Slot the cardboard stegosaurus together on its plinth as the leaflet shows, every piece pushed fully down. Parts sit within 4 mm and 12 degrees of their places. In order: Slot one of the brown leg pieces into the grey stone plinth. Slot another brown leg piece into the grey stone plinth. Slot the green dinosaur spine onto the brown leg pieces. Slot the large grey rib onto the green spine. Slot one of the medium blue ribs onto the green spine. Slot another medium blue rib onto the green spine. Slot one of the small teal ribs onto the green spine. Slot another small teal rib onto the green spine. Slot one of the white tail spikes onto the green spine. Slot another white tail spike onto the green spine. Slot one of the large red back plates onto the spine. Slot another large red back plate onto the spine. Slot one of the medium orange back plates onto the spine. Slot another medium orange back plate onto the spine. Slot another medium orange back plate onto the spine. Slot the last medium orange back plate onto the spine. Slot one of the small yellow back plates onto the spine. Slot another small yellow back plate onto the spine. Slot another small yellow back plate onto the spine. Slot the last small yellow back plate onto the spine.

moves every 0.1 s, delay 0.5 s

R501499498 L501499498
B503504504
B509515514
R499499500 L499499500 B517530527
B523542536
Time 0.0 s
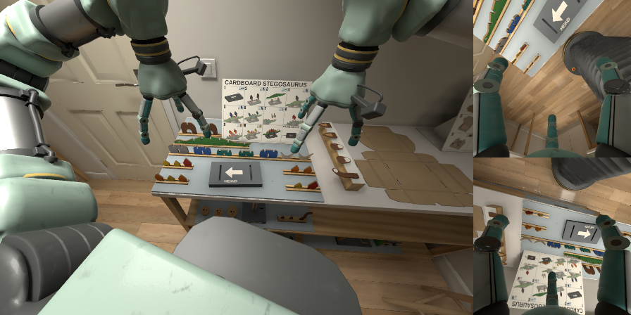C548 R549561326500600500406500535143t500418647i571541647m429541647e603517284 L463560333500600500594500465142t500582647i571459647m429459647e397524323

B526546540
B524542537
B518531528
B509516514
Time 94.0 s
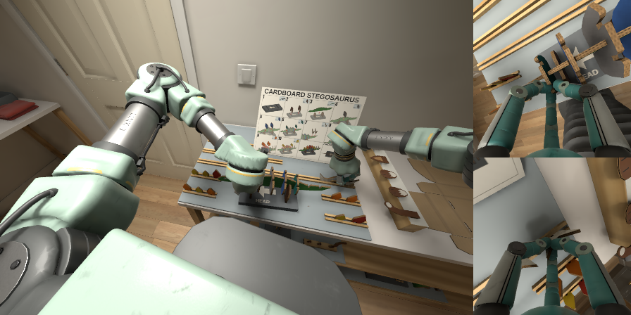C548 R609633340542590492526480406000t500491645i505503643m492505645e608546288 L508616325505591540599500487002t500511645i505494643m494494644e454542344

R487480495500524500500t499518489m519481483 L499498498t500504501i508498503m493498502
R485482494499524500500t499518488m520481481 L499495495t500502501i506498502
R485482494499525500500t499519488 L497489492m497499501
R483483493499525500500 L497480492499498500500i502499501
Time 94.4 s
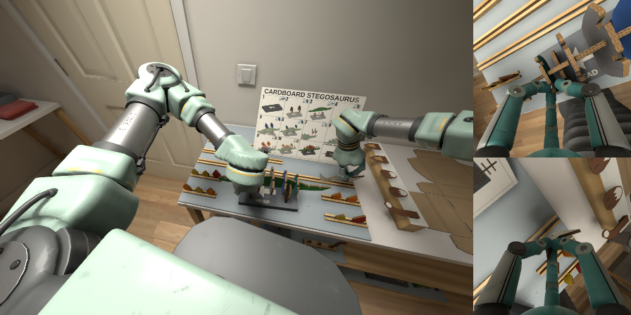C548 R606622339540591486511480403000t500491645i505503643m492504645e607539288 L508616325505591540599500487008t500514645i507493643m491493644e454542344

R482484493500524500500 L495472495499496500500
R482485493500524500500 L493469502497490499500
R482486493500524500500t499519488i490496495 L489471508495485498500i501500500
R482486493500524500500t499519487i491496495m519480481 L486478512494480498500t500501500
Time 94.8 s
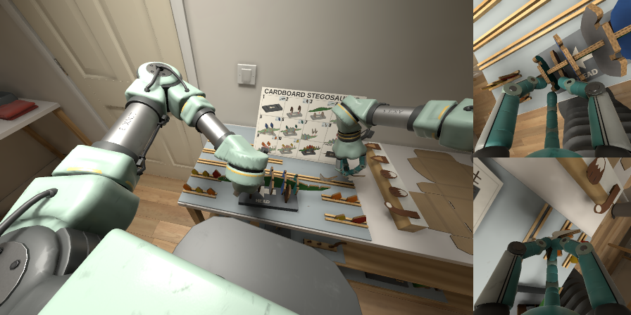C548 R602616337534591475483480404000t500491645i505503643m492504645e604536289 L508615325505591540599500487022t500520646i515490646m484491646e454542344

R481487492500524500500t499519487 L484484514493479498500
R481488492500524500500t499516490i494498497m516481484 L483490514494478498500
R481489491500524501500t499514492i498500500m513484488 L483494514493478498500
R481490491499524501500t499515491m516483485 L483498514494477498500
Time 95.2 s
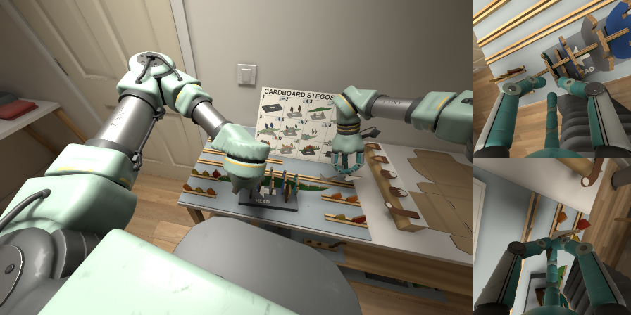C548 R596611335526591466457480412000t500491645i505503643m492504645e601535291 L506607324503592539600500494024t500520647i517489647m483490646e453537344

R480491491499524501500t499516491i497499499m516482485 L483500515493477498500
R479492491499524500500t499516491 L483502514494478498500
R478493490500524500500t499516491m516483486 L484503515493478498500
R475495488500521500500t499515491i497499499 L484505514494478498500
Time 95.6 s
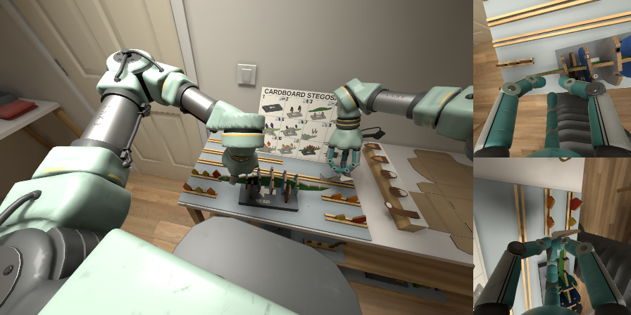C548 R589607333515591461434480428001t500491645i506503644m492504645e601534291 L501602328497595531598497519024t500521647i517490646m483490646e443535343

R474500488500517500500t499515491m515483486 L484507514493478498500
R479506491500511501500t499515491m515484487 L484508513494478498500
R487512494t499515491 L485509513493478498500
R495511497t499514491i498499499 L485510513494478498500
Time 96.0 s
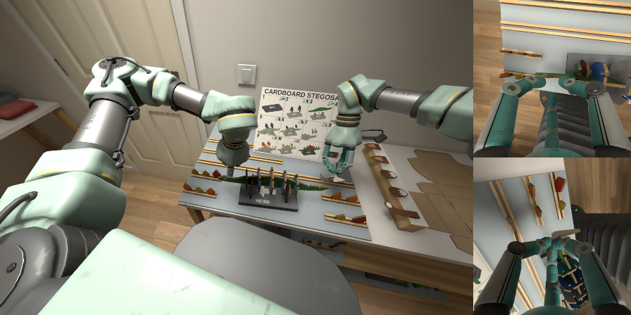C548 R582604331503590457416479449002t500490645i506504644m492504645e602534290 L495602333492597522590497544025t500521647i517490646m483490646e434538342

Rt499514491m514484487 L486511512493478498500
Rt499514492 L486513511494478498500
Rt499515492i497499499m515484487 L487514510494478498500
Rt499516491m516483486 L488515510494478498500e487523495
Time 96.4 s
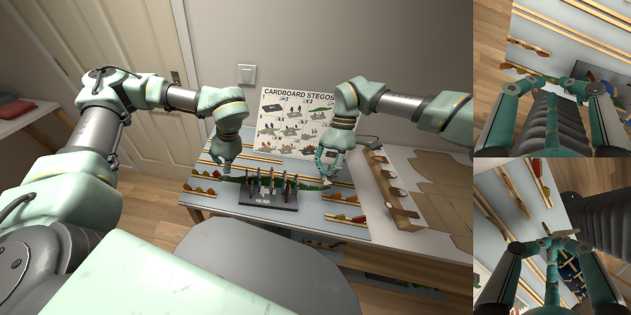C548 R574605328495590458408479466002t500490645i506504644m492504645e605537289 L489605338490599511575500566025t500521647i517490646m483490646e427543341

Rt499516491 L489517509493478498500e487522495
Rt499516491 L489521509493478498500e487525494
Rt499515491m515483486 L489526508494479498500e489524494
Rt499515491 L492533506496483498500
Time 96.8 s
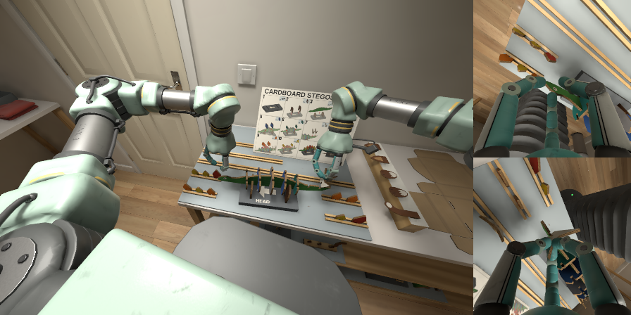C548 R573607327494590458408478467002t500490645i507504644m492504645e605539289 L485609342491600501556504583025t500521647i517490646m483490646e420548340

Rt499515491m515484487 L495537504498489499500
Rt499515491m514484487 L498534501
Rt499514491i498499499 L499525500
Rt499514491 L500514499500500500500
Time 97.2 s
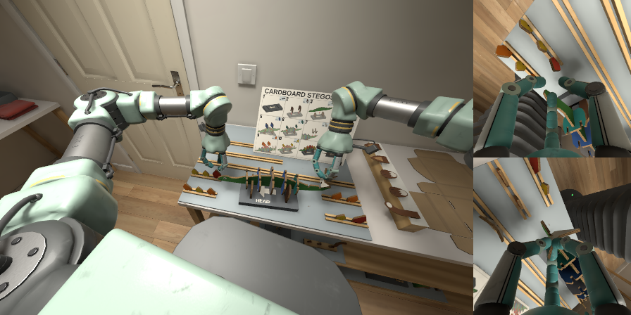C548 R574607327494590458408478467002t500490645i507504644m492504645e605539289 L481616345494599491533511594025t500521647i517490646m483490646e416555338

Rt499514491
Rt499515491i497499499m515484486
Rt499516491i496499499m516483486
Rt499517490i496498498m516482485
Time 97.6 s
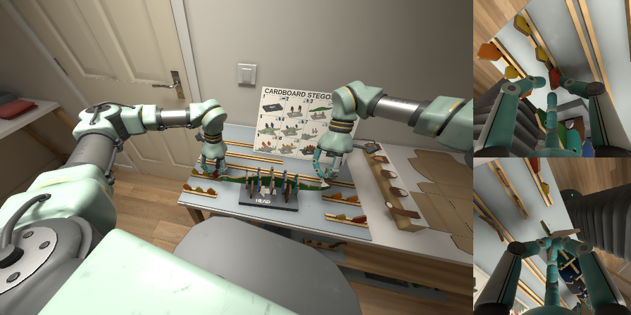C548 R574607327494590458408478467002t500490645i506504644m492504645e605539289 L479627347497599487521513597025t500521647i517490646m483490646e413563336

Rt498517490
Rt498517490i496499498
R500499498t498516490i497499499 L501498498
Rt498516490
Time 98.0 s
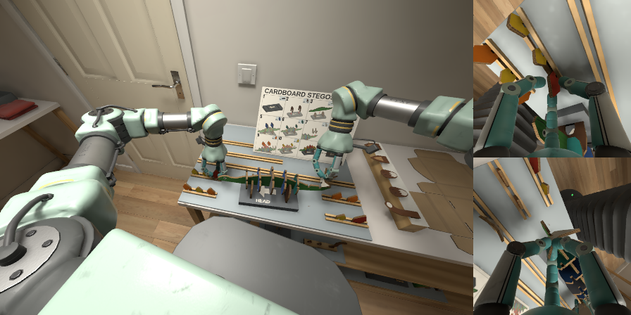C548 R574607327494590458408478467002t500490645i507504644m492504645e605539289 L479630347497599487521514597025t500521647i517490646m483490646e413565336

Rt498516490
R501499498t498516490
Rt498516490
Rt498517490
Rt498517490 L501499499
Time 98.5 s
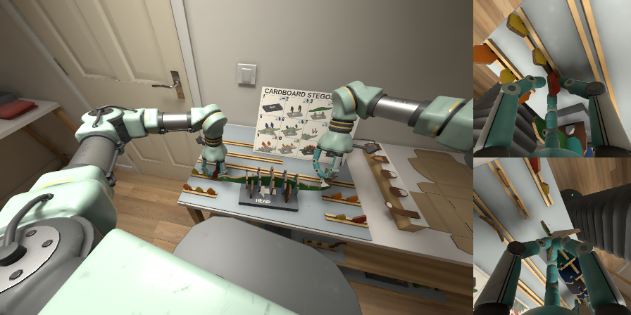C548 R573607327494590458408478467002t500490645i506504644m492504645e605539289 L479630347497599487521514597025t500521647i517490646m483490646e413565336

R500500499497500500500t498517490
R499501499490499501500t498516490
R498502500488498501500t498516490
R498503500t498516490
R499504499t498516490
R500505498499500500500t498516490
R501506497t498517490
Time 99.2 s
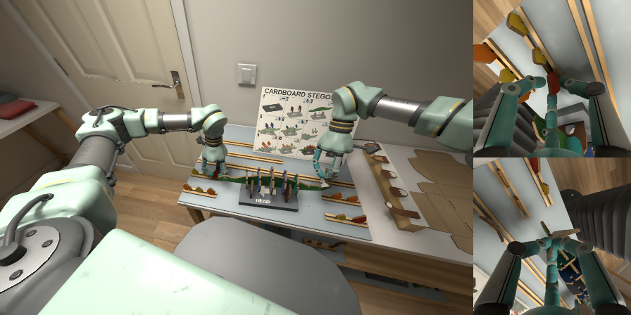C548 R574607327494590457408478467002t500490645i506504644m492504645e605539289 L479630347497599487521513597025t500521647i517490646m483490646e413565336

R501506498t498517490
R500508498t498517490
R500510499t498516490
R500512498t498516490
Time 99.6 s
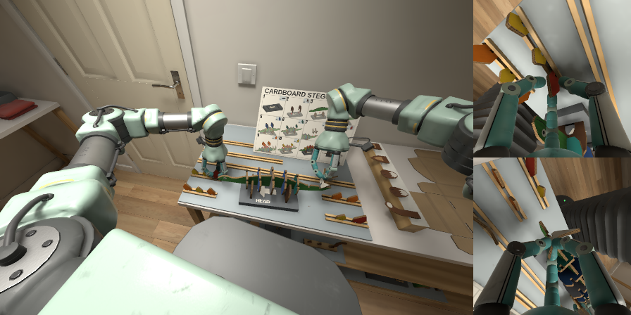C548 R573608327494585448409474468002t500490645i506504644m492504645e599540293 L479630347497599487521514597025t500521647i517490646m483490646e414565335

R500512498t498516490
R500510498t498516490
Rt498516490
Rt498517490
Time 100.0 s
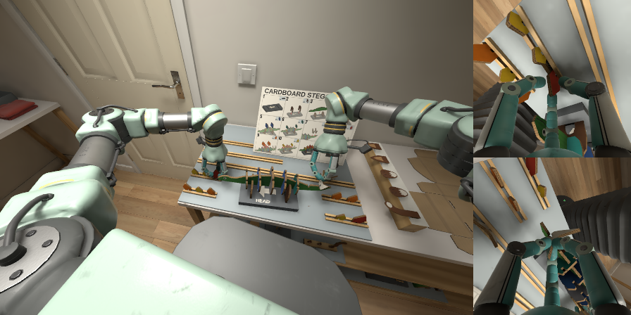C548 R573611327494585447409474468002t500490645i506504644m492504645e599542293 L479630347497599487521513597025t500521647i517490646m483490646e413565336

Rt498517490
Rt498516490
Rt498516490
Rt499509495i498499499m509491493
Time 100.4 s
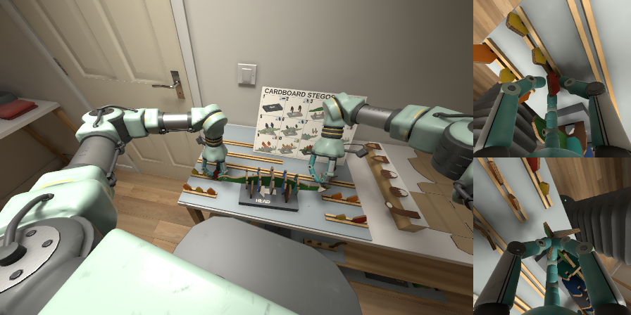C548 R573615327494585447409474468002t500490645i506504644m492504645e599545294 L479630347497599487521514597025t500521647i517490646m483490646e413565336

R501498498t500501500i499500500m501500500
Rt500499500i501501500m499501500
Rt500497500i503502500m498501500
Rt500496499i504502500m497501499
Rt500493500i507504501m493503500
Rt500493501i507504502m493504501
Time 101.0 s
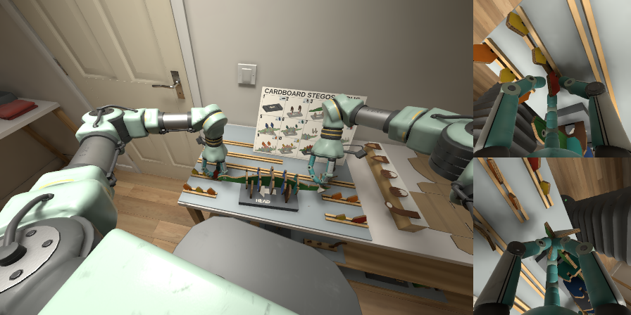C548 R573616327494585447409474468002t500490645i507504644m492504645e599545294 L479630347497599487521514597025t500521647i517490646m483490646e413565336

Ri506504502
R500494498i504502501
R500486498
R501474499500498500500i502501500m499500500
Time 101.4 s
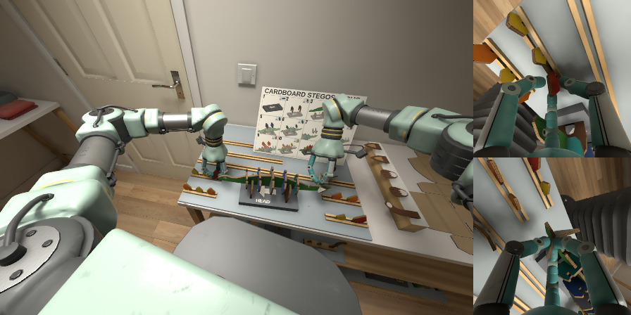C548 R573615327494585447409474468008t500487645i509505644m490506646e599545294 L479630347497599487521514597025t500521647i517490646m483490646e413565336

R502463501501493501500
R505462504501488501500
R508471508501482501500
R511485511501479501500
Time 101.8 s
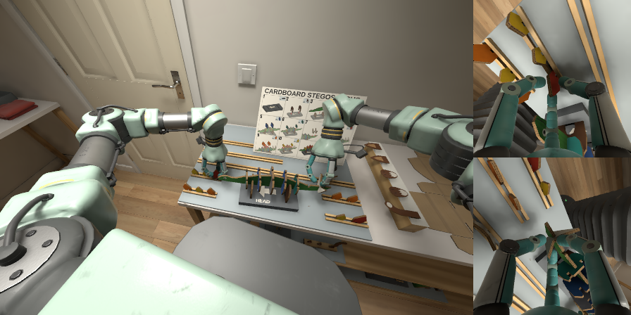C548 R573615327494585447409474468022t500480646i516509646m484510647e599545294 L479630347497599487521514597025t500521647i517490646m483490646e413565336

R512495512502477501500
R512501512502476501500
R512504511502476501500
R512505510502476501500
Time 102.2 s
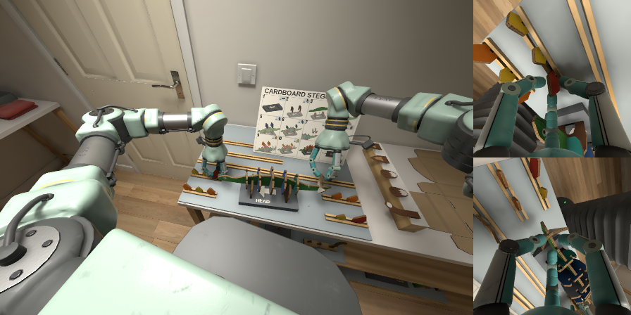C548 R574605328497585448411473462024t500480646i517510646m483510647e598537293 L479630347497599487521514597025t500521647i517490646m483490646e413565336

R511506509502476501500
R511508509502476501500
R510509509502476501500
R510511508502477501500
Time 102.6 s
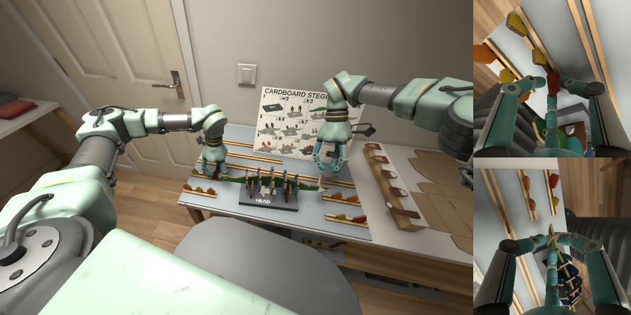C548 R578602332509586450424473441024t500480646i517510646m483510647e592533296 L479630347497599487521514597025t500521647i517490646m483490646e414565336

R509511508502477501500
R508512507502477501500
R508513506502476501500
R507514505502476501500
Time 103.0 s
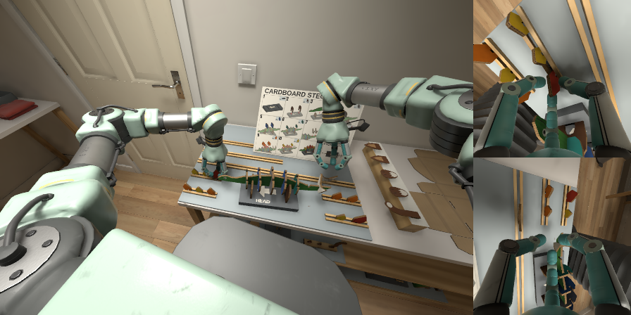C548 R582604337521587456444473421024t500480646i517510646m483510647e589533297 L479630347497599487521514597025t500521647i517490646m483490646e413565336

R507514504503476501500
R506515504502477502500
R505516503502477502500
R504519502502477502500
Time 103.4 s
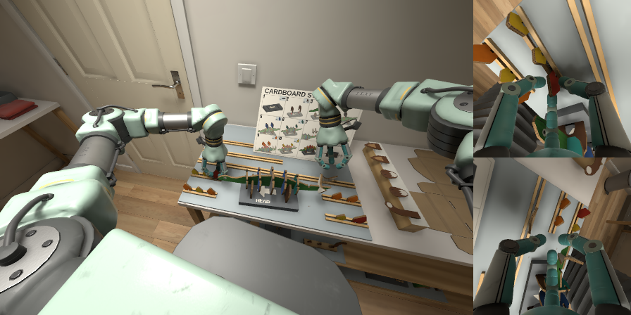C548 R585608340531588464468474409024t500480646i517510646m483510647e589534297 L479630347497599487521514597025t500521647i517490646m483490646e413565336

R504524500502476501500
R503530499502480501500
R502537499501487501500
R501537499
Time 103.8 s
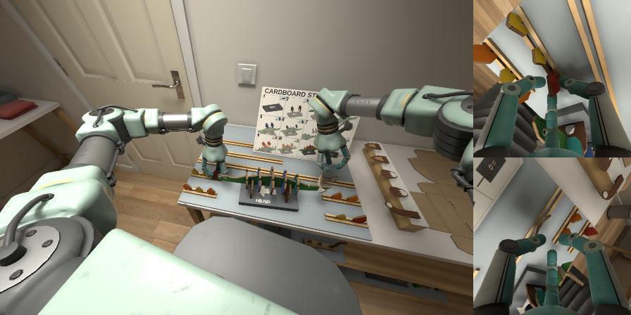C548 R588614343538589476495477403024t500480646i517510646m483510647e592534296 L479630347497599487521514597025t500521647i517490646m483490646e413565336

R500531499
R500520499
R500510498501500500500e500513501
Re501509500
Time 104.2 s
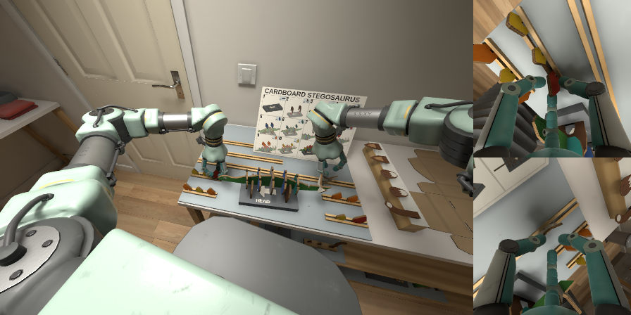C548 R589622344542590489521478405024t500480646i517510646m483510647e596537295 L479630347497599487521514597025t500521647i517490646m483490646e413565336

hold
hold
R500498499
hold
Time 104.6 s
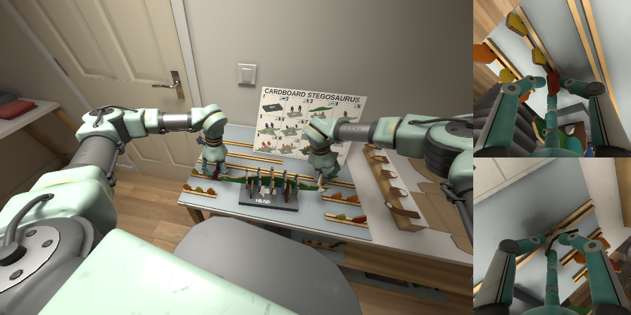C548 R589633344541591491526478406024t500480646i517510646m483510647e596545295 L479630347497599487521514597025t500521647i517490646m483490646e413565335

hold
R500498499
hold
hold
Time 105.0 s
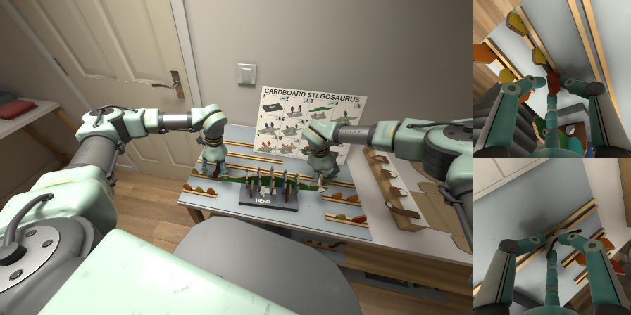C548 R589634344541591491526479406024t500480646i517510646m483510647e596547295 L479630347497599487521514597025t500521647i517490646m483490646e413565336

Rt500505500i496498500m504498500
R501500499501499499500
Rm504498500
Rt500505500i496498500m505497500
R500499498500500500500i496498500
Rt500504500i496498500m505497500
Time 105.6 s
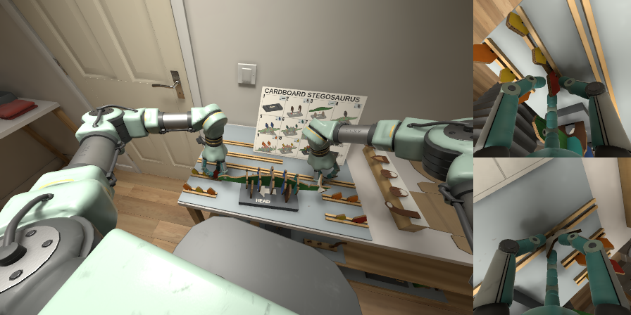C548 R589634344541591491526479406024t500480646i517510646m483510647e596546295 L479630347497599487521514597025t500521647i517490646m483490646e413565336

Rt500501500i498499500m501499500
Rt500507497i492495496m509495495
Rt500515492i482489488m519489487
Rt500519488i477486482m524486481
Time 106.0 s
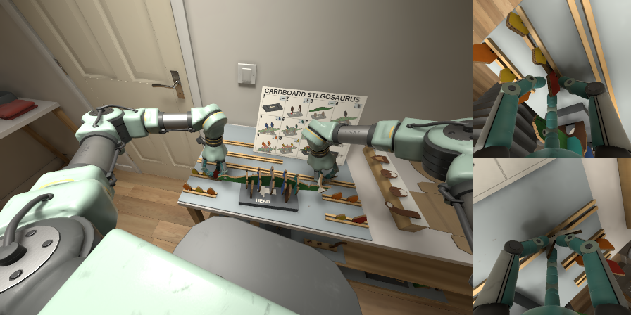C548 R589634345542590493527480406013t500486646i513508646m488507647e596546295 L479630347497599487521514597025t500521647i517490646m483490646e413565336

R501497499t500517490i482490487m521487484
R501494499i485491490
R500486499i485491490m521486484
R499478498500502500500t500517490m521485484
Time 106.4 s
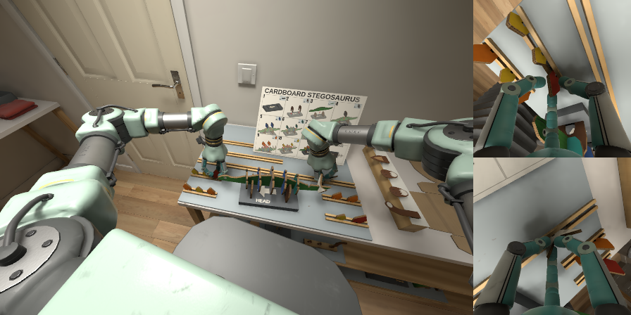C548 R589634344542590492527479406006t500489646i509505646m491505646e596546295 L479630347497599487521514597025t500521647i517490646m483490646e413565336

R497468497500508500500m520485484
R495462495500515500500
R493463494500520501500
R492467494500523501500t500516491i486492491m519485485
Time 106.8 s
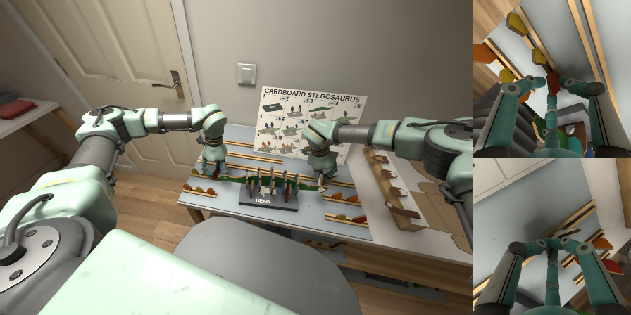C548 R589633345542590492527479406001t500491645i506504643m493506645e596546295 L479630347497599487521514597025t500521647i517490646m483490646e413565336

R492472494500524500500
R491475493500524500500
R490476493500524500500i487493492m518485486
R490476492500524500500
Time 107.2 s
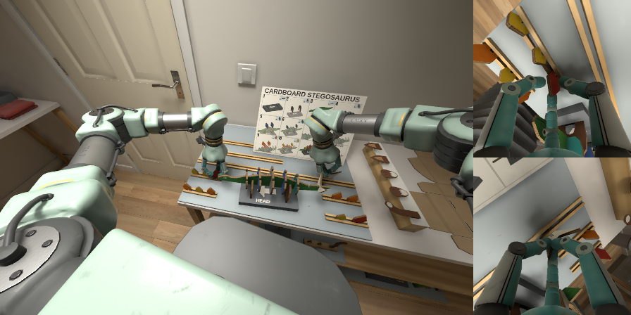C548 R588623344541590488517479404000t500491645i506503643m493505645e596540295 L479630347497599487521514597025t500521647i517490646m483490646e413565336

R489476492500524500500t500515491i488494493m517485486
R489477491500524500500i489494493m516485487
R488478491500524500500t499514492i489495494m515485488
R488479490499524500500i490495494
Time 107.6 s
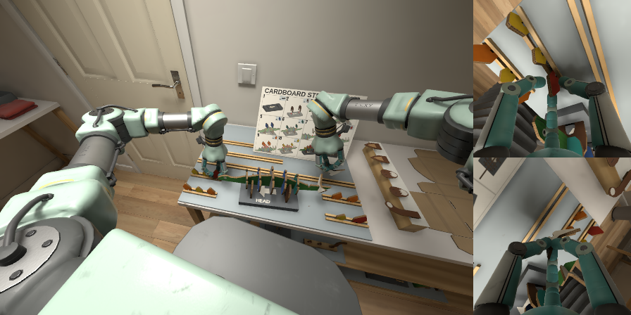C548 R585614342536591477490480403001t500491646i506503644m493505646e593535295 L479630347497599487521514597025t500521647i517490646m483490646e413565336

R487479489499524500500t499514492
R486480489500524501500t499514492m515485488
R485481488500524501500t499514492i491495495m514485488
R484483487500524501500t499514492
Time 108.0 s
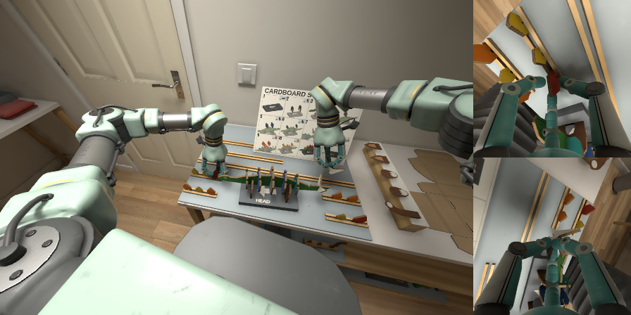C548 R581606339528591469463480409001t500491646i506503644m492505646e592532296 L479630347497599487521514597025t500521647i517490646m483490646e413565336

R483486486500524500500
R482490485500524500500t499513492i492496495
R481497485500524500500
R482506486500524501500
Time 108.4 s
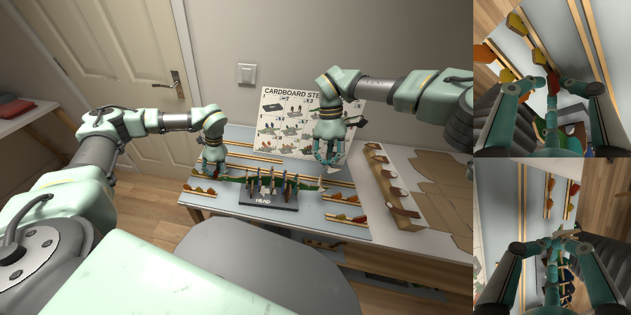C548 R576599336518591462440479423001t500491646i506504644m492505646e591529295 L479630347497599487521514597025t500521647i517490646m483490646e414565336

R485519488500522501500t499514492i492496496
R490528491500518500500t499515491i491496495m516484487
R494530494499512500500
R498525496
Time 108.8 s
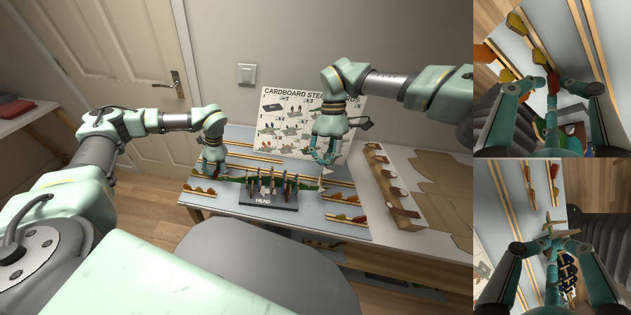C548 R570595332507591458421480443002t500490646i506504644m492505646e594528293 L479630347497599487521514597025t500521647i517490646m483490646e413565336

R500515498
Rt499516491i492496496m515484487
R500501498
Rt499515491i493496496
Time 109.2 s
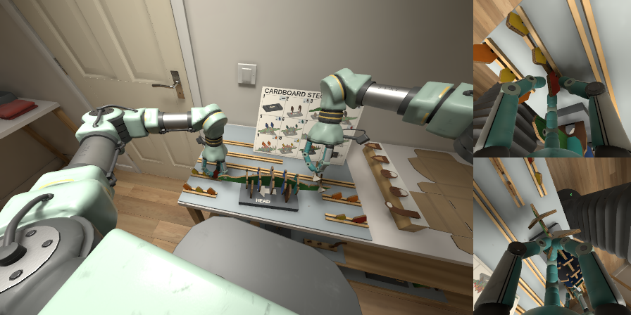C548 R564602329496591458409479464002t500490646i506504644m492504646e599534292 L479630347497599487521514597025t500521647i517490646m483490646e413565336

Rt499515492
Rt499514492m514484488
Rt499514492i494497497
hold
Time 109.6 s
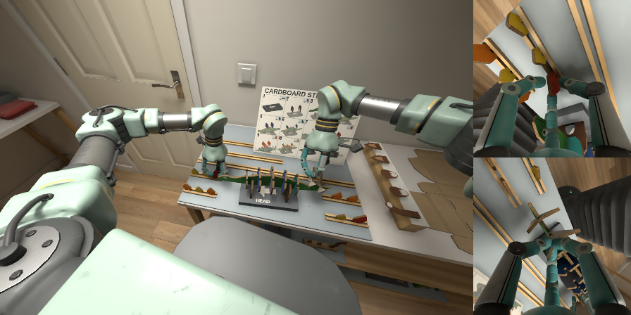C548 R564607328495590457408479467002t500490646i506504644m492504646e600540292 L479630347497599487521514597025t500521647i517490646m483490646e413565336

R501499498t499514492i495498497m514485488
Rt499514492
Rt499514492i496498498m513485489
Rt499512493i498499499m511487490
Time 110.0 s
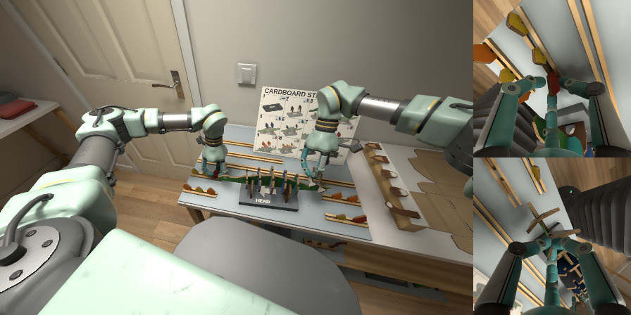C548 R564607328495590457408479467002t500490646i506504645m492504646e600540292 L479630347497599487521514597025t500521647i517490646m483490646e413565336

Rt499511494i499499500m510489492
Rt499511494
R500499499498499501500t499512493m511488491 Lt500495500i496503500m504502500
R500499500494497502500t499512494 L501498500
R500500500493497502500 L501498500499500500500t500495500
R501502500 Lt500495500i496502500m504502500
R501503499498499501500t499511494i498499499m510488492 Lt500495500i496502500m504502500
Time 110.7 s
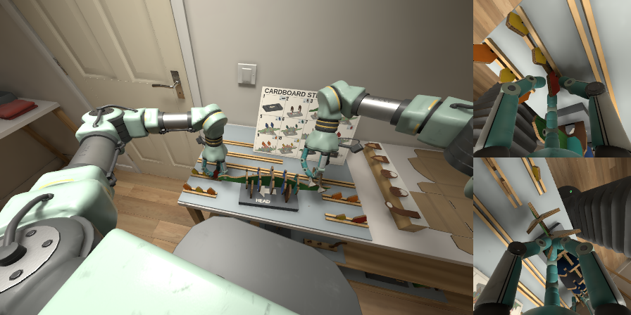C548 R564607328495590457408479467002t500490646i507504645m492504646e600540292 L479630347497599487521514597025t500521647i517490646m483490646e413565336

R501505498t499509495m509489493 Lt500495500i496502500m504502500
R501506497t499509495i499499499m508490493 Lt500499499i499501499m501501499
R500507498t499509495m509489493 Lt500490494i487508492m512508492
R500508498t499510495 Lt500481488i477514483m523514483
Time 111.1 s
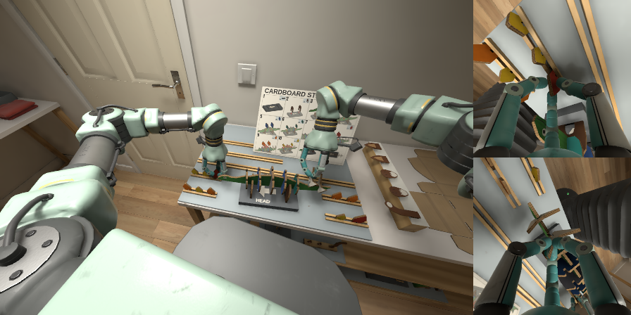C548 R564607329494588453409476466003t500490646i507504645m492505646e598540294 L479630347497599487521514597016t500516647i514492647m486492646e414565336

R500510499t499510495 Lt500477485i474516478m526516478
R500511498t499511494m510489492 Lt500475483i476517478m524517478
R501512498 Lt500475483
R501510498 Lt500475483i477517479
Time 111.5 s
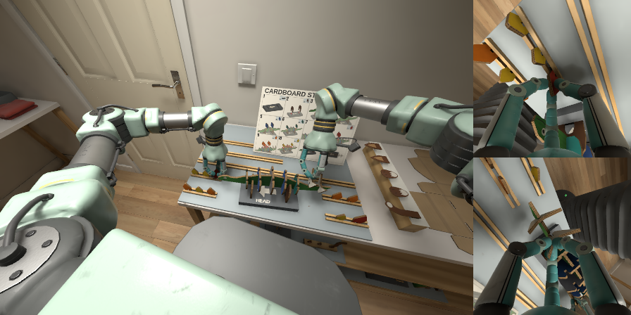C548 R564609329494587451410474466003t500490646i507504645m492505646e597541295 L479630347497599486521514597010t500512647i511493647m489493647e414565336

Lm523517479
hold
hold
hold
